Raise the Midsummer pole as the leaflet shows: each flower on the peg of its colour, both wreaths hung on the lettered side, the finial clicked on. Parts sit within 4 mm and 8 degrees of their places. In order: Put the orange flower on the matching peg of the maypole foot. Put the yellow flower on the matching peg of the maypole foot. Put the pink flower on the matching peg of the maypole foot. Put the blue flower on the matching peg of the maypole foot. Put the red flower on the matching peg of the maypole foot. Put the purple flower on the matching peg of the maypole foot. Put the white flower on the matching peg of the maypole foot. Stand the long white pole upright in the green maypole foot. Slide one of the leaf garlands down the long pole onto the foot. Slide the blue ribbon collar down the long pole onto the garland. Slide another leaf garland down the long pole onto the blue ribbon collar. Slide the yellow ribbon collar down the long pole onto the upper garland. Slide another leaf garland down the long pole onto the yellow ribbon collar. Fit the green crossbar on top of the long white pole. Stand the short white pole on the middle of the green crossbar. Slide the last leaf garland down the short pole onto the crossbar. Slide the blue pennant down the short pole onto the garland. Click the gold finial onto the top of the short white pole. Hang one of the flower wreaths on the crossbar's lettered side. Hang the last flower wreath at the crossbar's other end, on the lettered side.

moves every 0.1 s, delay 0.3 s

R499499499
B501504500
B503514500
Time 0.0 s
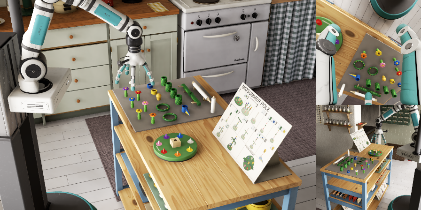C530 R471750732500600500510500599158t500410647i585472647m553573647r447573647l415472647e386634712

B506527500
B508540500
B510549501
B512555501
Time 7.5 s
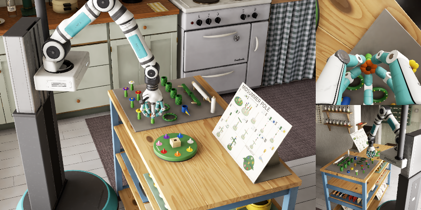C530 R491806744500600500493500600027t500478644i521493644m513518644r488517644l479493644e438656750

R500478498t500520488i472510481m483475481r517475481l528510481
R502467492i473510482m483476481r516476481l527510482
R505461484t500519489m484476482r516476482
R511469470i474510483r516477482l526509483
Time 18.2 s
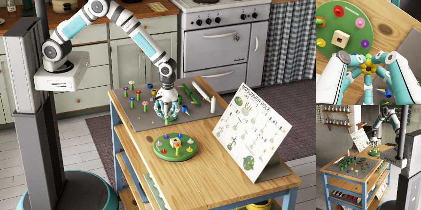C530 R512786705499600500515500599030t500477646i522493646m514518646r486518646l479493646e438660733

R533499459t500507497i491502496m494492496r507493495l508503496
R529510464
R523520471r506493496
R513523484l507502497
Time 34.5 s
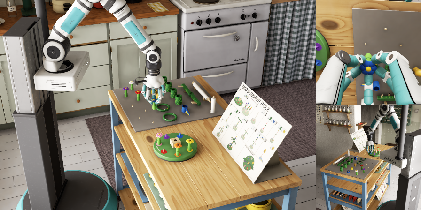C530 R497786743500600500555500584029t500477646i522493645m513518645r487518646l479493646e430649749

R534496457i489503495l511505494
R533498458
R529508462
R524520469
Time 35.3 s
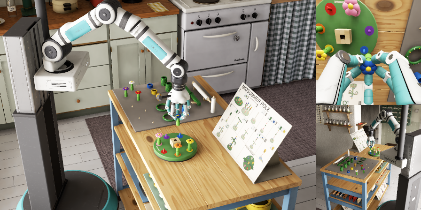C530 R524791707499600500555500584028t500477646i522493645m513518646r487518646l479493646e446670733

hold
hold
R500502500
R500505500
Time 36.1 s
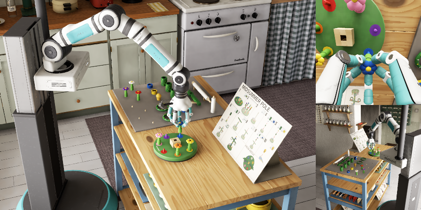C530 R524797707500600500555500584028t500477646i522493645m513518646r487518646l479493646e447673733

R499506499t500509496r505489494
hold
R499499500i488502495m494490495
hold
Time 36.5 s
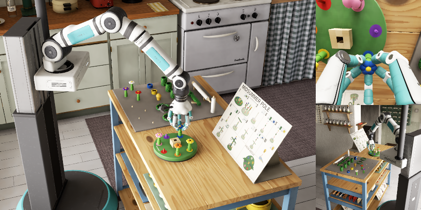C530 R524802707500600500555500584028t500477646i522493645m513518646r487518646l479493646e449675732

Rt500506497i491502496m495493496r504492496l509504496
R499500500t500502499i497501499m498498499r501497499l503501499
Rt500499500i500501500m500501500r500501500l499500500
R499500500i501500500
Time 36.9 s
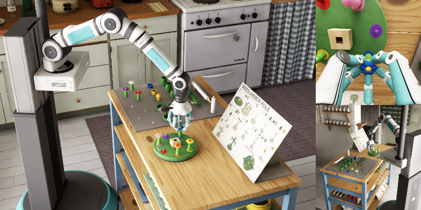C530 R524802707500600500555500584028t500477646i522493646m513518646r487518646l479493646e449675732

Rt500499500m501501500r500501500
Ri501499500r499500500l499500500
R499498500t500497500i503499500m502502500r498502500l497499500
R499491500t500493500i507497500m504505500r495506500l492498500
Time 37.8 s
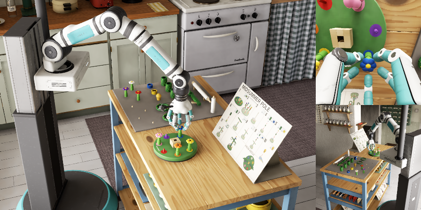C530 R524798707500600500555500584047t500468646i530490646m518525646r481525646l470490646e447671733

R471500544500503500500
R470501545500503500500
R469501545501503500500
R469501545501503500500
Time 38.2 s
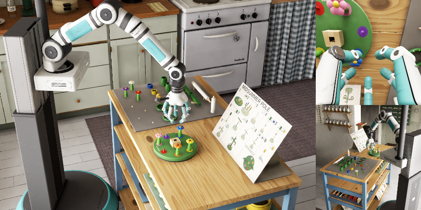C530 R517794719500600500557500582053t500465646i533489646m520528646r480528646l467489646e442662741

R470501545500503501500
R470502545500503501500
R470502545501503500500
R470501545501503500500
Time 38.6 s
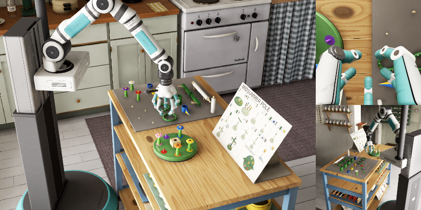C530 R504794740500600500561500579053t500465646i533489646m520528646r480528646l467489646e437654750

R470501545501503500500
R470501545501503501500
R470501545500503501500
R469501544500503500500
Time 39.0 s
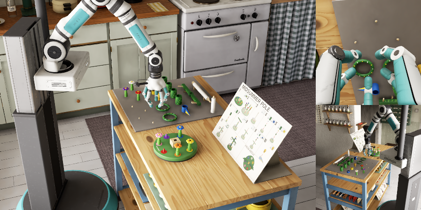C530 R492795761500600500564500577053t500465646i533489646m520528646r480528646l467489646e432649761

R470501544501502500500
R470502544501502500500
R471501543501503500500
R473501541501503500500
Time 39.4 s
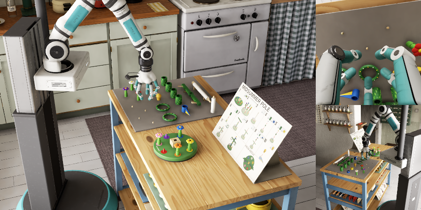C530 R480796782500600499568500573053t500465646i533489646m520528646r480528646l467489646e427647771

R479501531
R485500520501501501500
R492499509
R498499502
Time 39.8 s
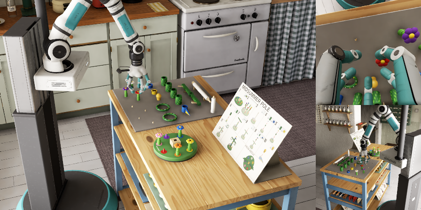C530 R468797802501600499571500571053t500465646i533489646m520528646r480528646l467489646e422646781

hold
hold
hold
hold
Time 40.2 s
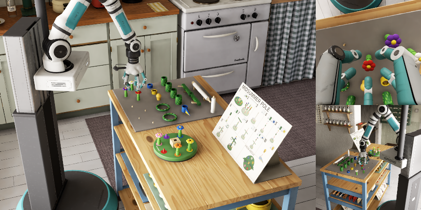C530 R466797806500600500571500570053t500465646i533489646m520528646r480528646l467489646e421646782

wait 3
R507507500t500503500i498501500m499498500r502498500l502501500
R514515502t500506500i495502500m497496500r504495500l506502500
R512519502t500509500i491503500m495493500r506492500l509503500
R506518501500501499500r504494500
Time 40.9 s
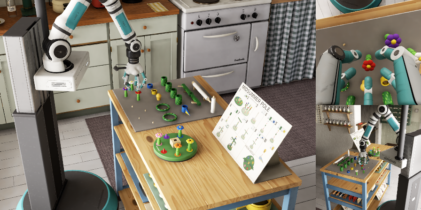C530 R466798806500600500571500570053t500465646i533489646m520528646r480528646l467489646e423647782

R501511500t500508497i489503496m493491496r507490495l511504495
Rt500500501i500500501m500500501r500499500l500501500
Rt500502501i499500501m499500501r501499501l501501501
Rt500507497i490503496m494492496r506492496l509503497
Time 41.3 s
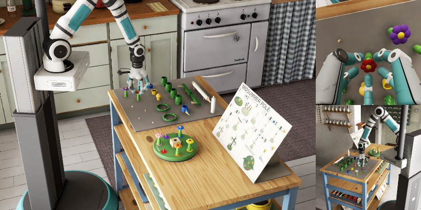C530 R471806806500600500572500570036t500474646i525492646m516522646r485521646l475492646e429653785

Rt500520489i473509483m483477483r517477483l527508484
Rt500524485i467511477m480472477r520472476l532510477
Rt500520488i473510482m484477483r517477482l527508482
R499497499t500518489i475509484m486479485r516479484l525507484
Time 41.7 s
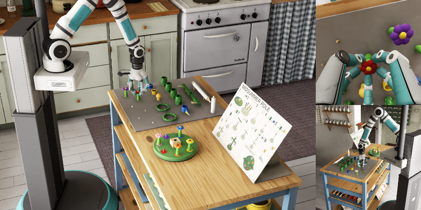C530 R471806807500600500572500570029t500477646i522493645m513519645r487518645l479493645e429653785

R499488499t500517491i477509486m487480487r515480486l523506486
R499477497m487481487r514481486
R502465490t500516492i478509487l522506487
R504460480m488481488r513481487
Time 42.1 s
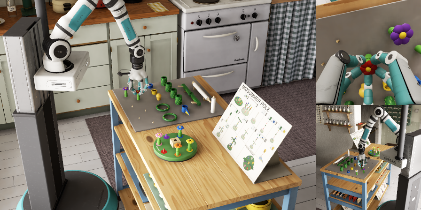C530 R471805806500600500572500570027t500478645i521492645m512518644r488517645l480494645e428652784

R509471465t500515492i479508487m488482488r513482487l521505488
R512486453i480508488m489483489r512483488l520505489
R514494447t500514493i481508489m489484490r512483489l519504490
R514496446m490484490r511484489
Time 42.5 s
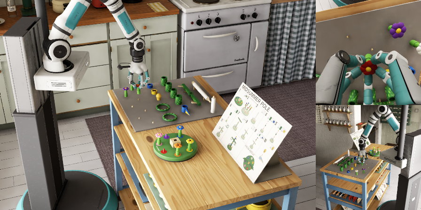C530 R472791800501600500572499570027t500478645i521492645m513518645r488517645l480494645e420643775

R514497447t500513493i482508490r511484490l518504490
R514497447m491485491r511485490
R514497446i483507490
R515497446t500513494i483507491l517504491
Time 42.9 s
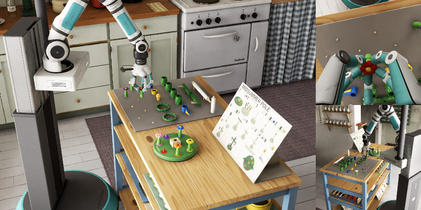C530 R478788777500600501572500570028t500478646i521493645m513518645r487517645l479494645e421642764

R514497447t500512494r510486491
R514497447
R514497446i484507491m492486492
R514497446l516503491
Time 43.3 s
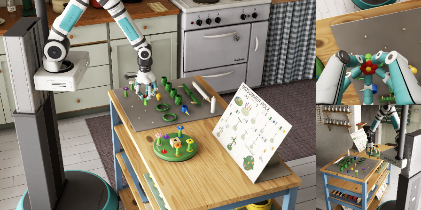C530 R484787753500600501572499570028t500478646i521492645m513518645r487517645l479494645e423643754

R514497447l516503492
R514497447m492487493r509487492
R514497447t500512494
R514497447
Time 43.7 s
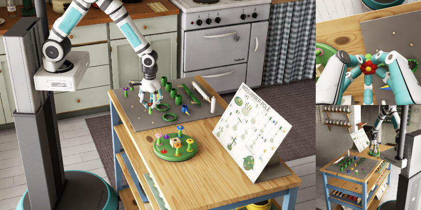C530 R490786729500600501572500570028t500477646i521492645m513518645r487517645l479493645e426646743

R514497447
R514497447
R514497448t500511494i485507492l515503492
R513499449
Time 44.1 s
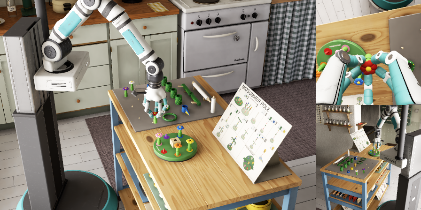C530 R495785706500600501572500570028t500477646i521492645m513518645r487517645l479493645e429652733

R512510455
R509521464
R505524480
R501521494t500512494i484507491m492486492r510486491l516503491
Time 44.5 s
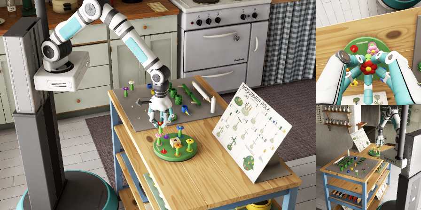C530 R501785682500600500572500570028t500477645i521493645m513518645r487517645l479493645e433661722

R499511501
hold
R499499501
hold
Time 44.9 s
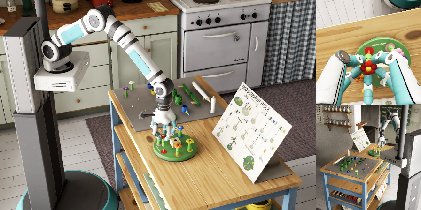C530 R503795675500600500572500570028t500477645i521493645m513518645r487517645l479493645e437668717

hold
hold
R499499501
R500499502
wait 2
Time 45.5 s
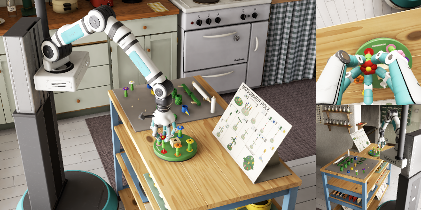C530 R503795675500600500572500570028t500478645i521493645m513518645r487517645l480493645e437668718

hold
R498502500
R498505500
R498508500
R499510500
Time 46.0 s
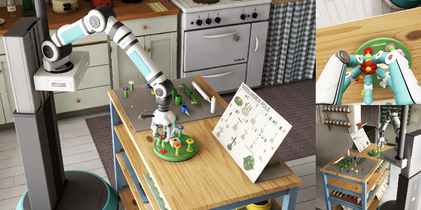C530 R503795675500600500572500570028t500478645i521493645m513518645r487517645l480493645e437668718

R499511501
R499511501
R499507500
hold
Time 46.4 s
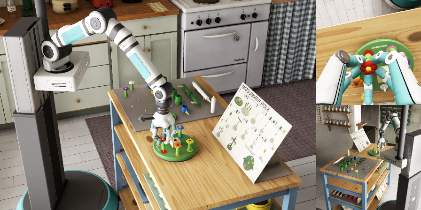C530 R503799675500600500572500570028t500477645i521493645m513518645r487517645l480493645e438670717

hold
Ri483508491m493485492l516502492
hold
Rt500506497i491504496m496492496r505493496l508501496
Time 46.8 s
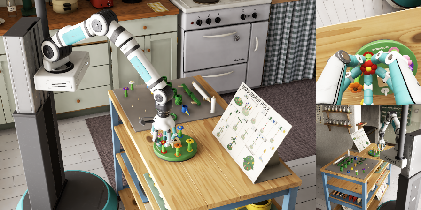C530 R503802675500600500572500570028t500478645i521493645m513518645r487517645l480494645e439671716

R499500500t500501500i499500500m499500500r500499500l500501500
Rt500499500i501500500m500501500r500501500l499500500
Rr500501500
Rt500499499i501500499m501500499r500500499l500499499
Rm501501499r499500499l499499499
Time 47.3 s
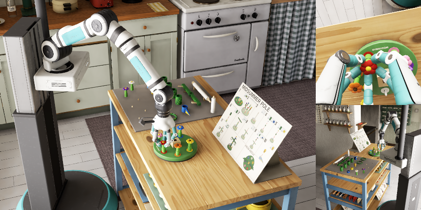C530 R503802675500600500572500570031t500476646i523492646m514520646r487518646l478493645e439672716

R499495501t500495500i504499500m503504500r497504500l496498500
R499487501t500490501i509497500m506508501r493510501l491497501
R498479502i509498501l491497502
R496476505r496506501
R492482517
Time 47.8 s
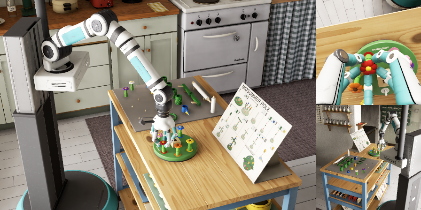C530 R503801675500600500572500570037t500473646i525491646m516522645r485520645l475492645e438670717

R485492535500501500500l498499500
R480499546500502500500
R478500550500502500500
R477501551500502500500
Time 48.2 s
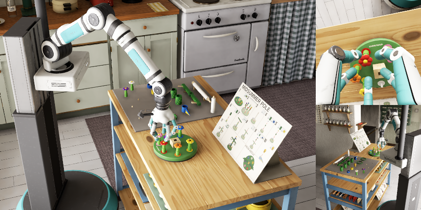C530 R501793681500600500572500569053t500465647i533490646m520528646r480528646l468490647e434662722

R477501551501503500500
R477501550
R478501550500502501500
R478501550500502501500
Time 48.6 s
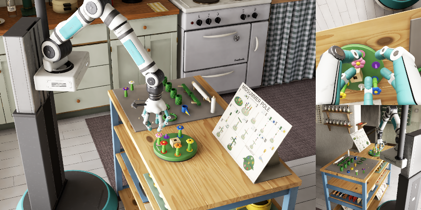C530 R492794703501600499574500567053t500465647i533490647m520528646r480528646l467489646e430653733

R477501550501502500500
R477501550501502500500
R477501550501503500500
R477501550
